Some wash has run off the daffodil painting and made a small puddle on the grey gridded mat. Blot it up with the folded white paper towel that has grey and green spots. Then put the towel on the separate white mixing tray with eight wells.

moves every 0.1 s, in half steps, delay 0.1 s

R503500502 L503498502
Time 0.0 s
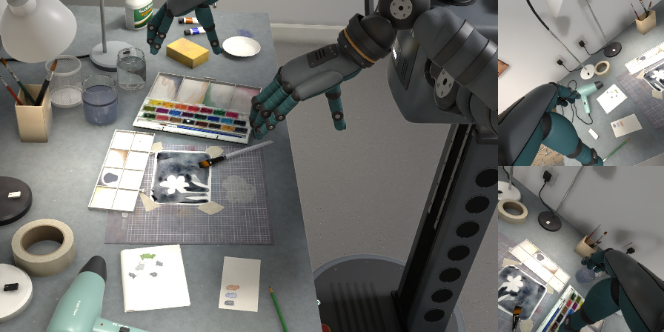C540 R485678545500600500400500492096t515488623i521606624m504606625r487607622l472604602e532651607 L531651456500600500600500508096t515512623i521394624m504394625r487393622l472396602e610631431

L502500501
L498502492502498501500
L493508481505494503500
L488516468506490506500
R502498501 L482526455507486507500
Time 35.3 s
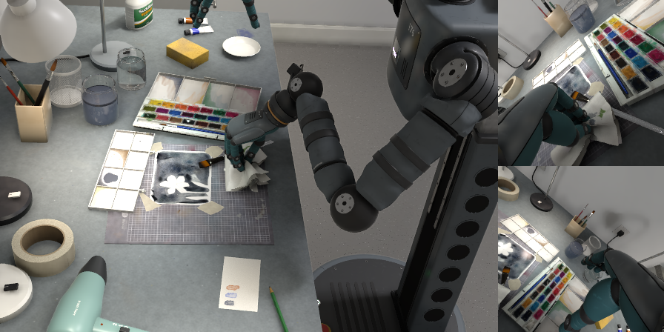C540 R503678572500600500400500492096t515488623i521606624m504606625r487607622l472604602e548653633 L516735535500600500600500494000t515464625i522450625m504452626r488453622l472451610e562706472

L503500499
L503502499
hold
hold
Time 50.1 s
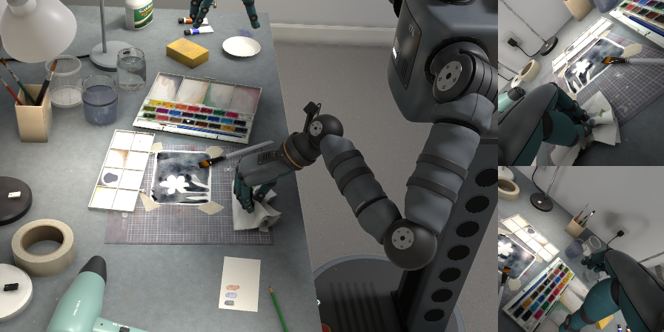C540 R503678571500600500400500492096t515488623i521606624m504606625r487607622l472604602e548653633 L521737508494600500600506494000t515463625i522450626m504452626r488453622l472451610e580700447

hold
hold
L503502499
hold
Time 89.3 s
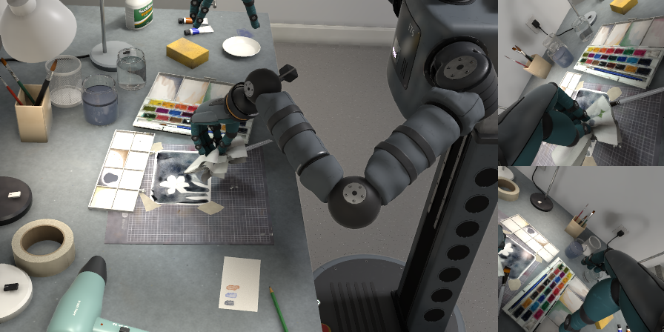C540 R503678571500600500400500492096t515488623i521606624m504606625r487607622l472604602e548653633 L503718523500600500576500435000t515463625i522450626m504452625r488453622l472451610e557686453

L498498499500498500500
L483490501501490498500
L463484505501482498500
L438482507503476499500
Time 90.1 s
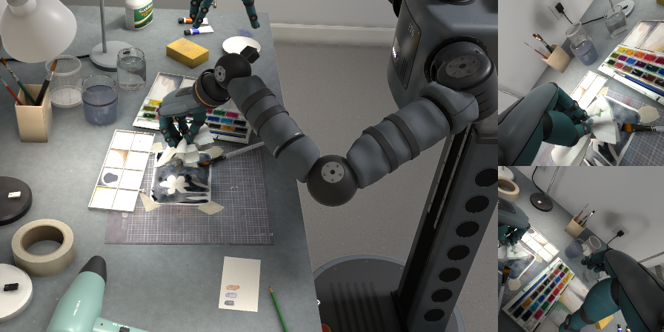C540 R503678571500600500400500492096t515488623i521606624m504606625r487607622l472604602e548653633 L481715526502600503591499459000t515463625i522450626m504452625r488453622l472451610e546682468

L399508512504464501500
L412528509503468502500
L430548509502472501500
L455562504502478501500
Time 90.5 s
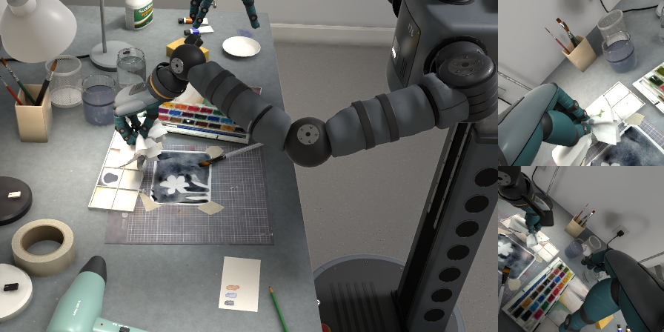C540 R503678572500600500400500492096t515488623i521606624m504606625r487607622l472604602e548653633 L460719529502600506599499483000t515463625i522450626m504452625r488453622l472451610e539678487

L478566500501484503500
L495558497501490503500
L502540497
L504520498
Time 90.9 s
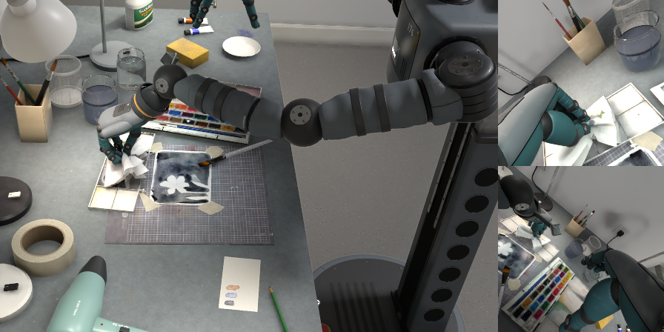C540 R503678572500600500400500492096t515488623i521606624m504606625r487607622l472604602e548653633 L455732529501600507600499493000t515463625i522450626m504452626r488453622l472451610e540680494

hold
hold
hold
hold
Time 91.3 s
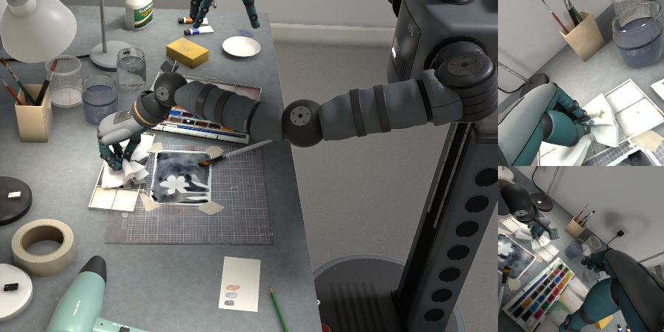C540 R503678572500600500400500492096t515488623i521606624m504606625r487607622l472604602e548653633 L455734529501600507600500493000t515463625i522450625m504452625r488453622l472451610e540680494

hold
L507498497
hold
hold
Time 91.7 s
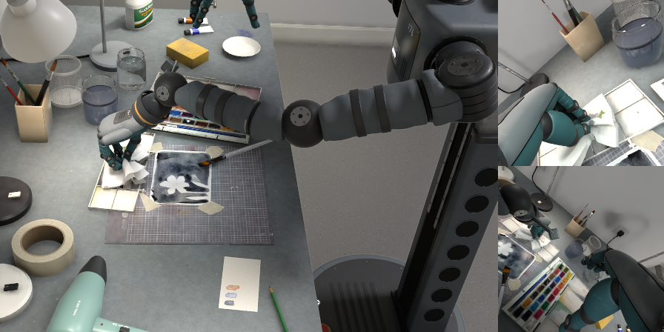C540 R503678572500600500400500492096t515488623i521606624m504606625r487607622l472604602e548653633 L455734529501600507600500493000t515463625i522450625m504452626r488453622l472451610e540680494

hold
Lt506457476i496526486
Lt505465482i497520490m501508495r500497500l500497500
Lt502485493i499503497m500496498r499489501l499491500
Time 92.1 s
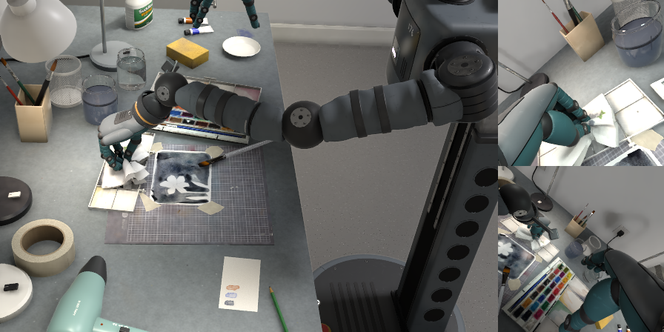C540 R503678572500600500400500492096t515488623i521606624m504606625r487607622l472604602e548653633 L455734529501600507600500493000t515463625i522450626m504452626r488453622l472451610e540681494

Lt501504499i499487501m500484501r500486500l499484501
Lt500510500i499487500m500487500l500485500
Lt500513501i499486499m500487500r500491499l501491499
Lt500507501i500494499m500495499l501496499
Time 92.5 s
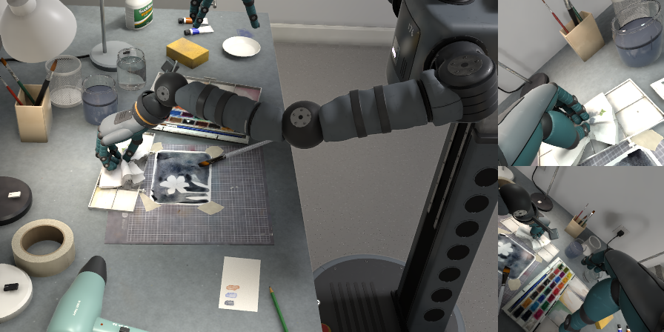C540 R503678572500600500400500492096t515488623i521606624m504606625r487607622l472604602e548653633 L455734529501600507600500493010t515464623i521440626m504439626r487440622l471437610e540681494

Li500498500m500498500r500497500
L504496498t500502500i500499500m500498500r500497500l501497500
L504484498t500507500i500493500m500493500r500492500l500492500
L506470499t500513500i500488500m500488500r500488500l500487500
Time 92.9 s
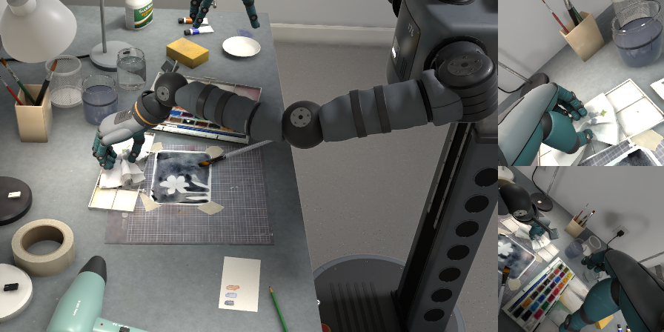C540 R503678572500600500400500492096t515488623i521606624m504606625r487607622l472604602e548653633 L455734529501600507600500493023t515472624i521434625m504434625r487434622l472432609e540680494

L509450497t500515500i500485500m500485500r501487500l500487500
L513432494t500511500r500489500l501492500e494478472
L531422489m500495500l500495500e498482453
L554424480r500497500l500497500e505494438
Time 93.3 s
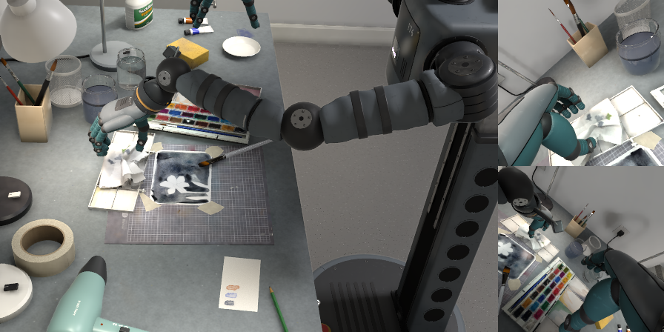C540 R503678572500600500400500492096t515488623i521606624m504606625r487607622l472604602e548653633 L456724529500600507600500493054t515487624i521419625m504418625r488419622l473418609e539678489

L573438473e516506429
L584456471e521508428
L581470472
L569478476
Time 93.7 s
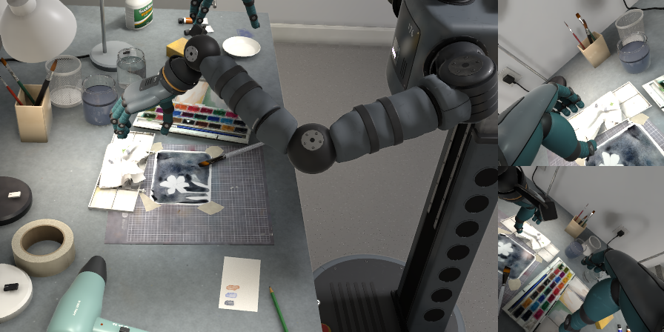C540 R503678571500600500400500492096t515488623i521606624m504606625r487607622l472604602e548653633 L472709523500600507600501493057t515489624i521417625m504417625r488417622l472415609e544679470

L551484481
L537490488
L520494494
hold
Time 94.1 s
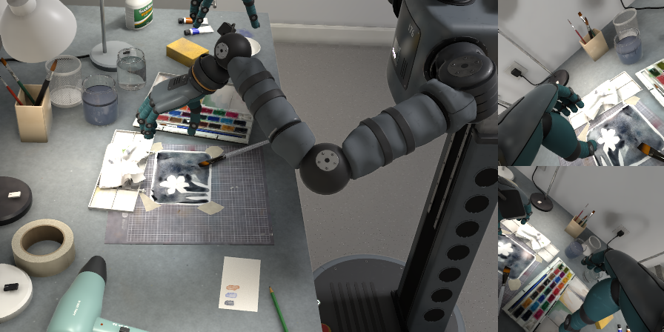C540 R503678571500600500400500492096t515488623i521606624m504606625r487607622l472604602e548653633 L482706520500600507600500493057t515489624i521417625m504417625r488417622l472415609e546680465

hold
hold
L503500499
hold
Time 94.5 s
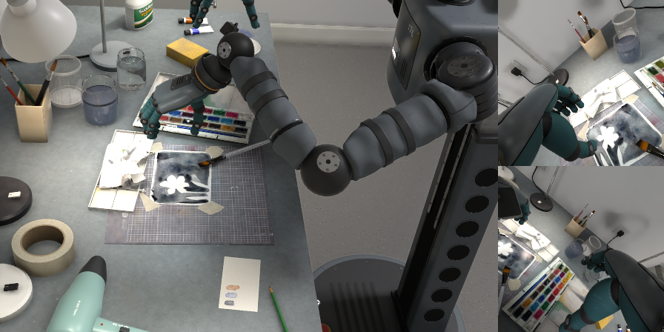C540 R503678571500600500400500492096t515488623i521606624m504606625r487607622l472604602e548653633 L482706520501600507600500493057t515489624i521417625m504417625r488417622l472415609e546680464

hold
hold
hold
hold
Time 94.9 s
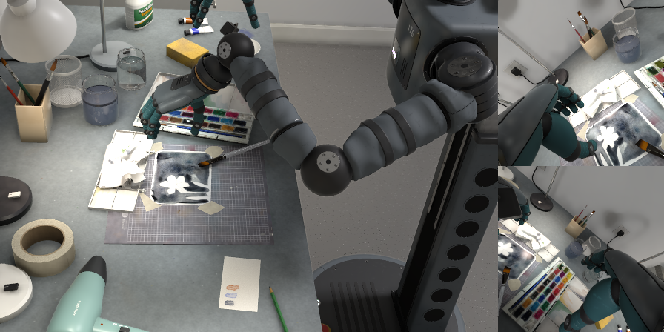C540 R503678571500600500400500492096t515488623i521606624m504606625r487607622l472604602e548653633 L482706520501600507600500493057t515489624i521417625m504417625r488417622l472415609e546680464

hold
hold
hold
hold
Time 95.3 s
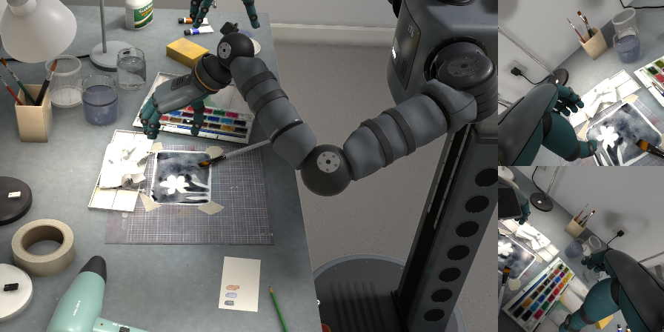C540 R503678571500600500400500492096t515488623i521606624m504606625r487607622l472604602e548653633 L482706520501600507600500493057t515489624i521417625m504417625r488417622l472415609e546680464

hold
hold
hold
hold
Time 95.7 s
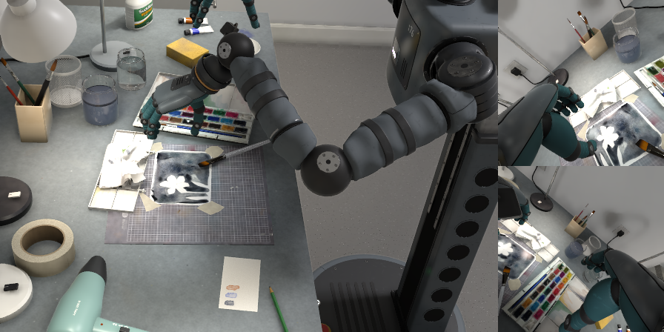C540 R503678571500600500400500492096t515488623i521606624m504606625r487607622l472604602e548653633 L482706520501600507600500493057t515489624i521417625m504417625r488417622l472415609e546680464

done
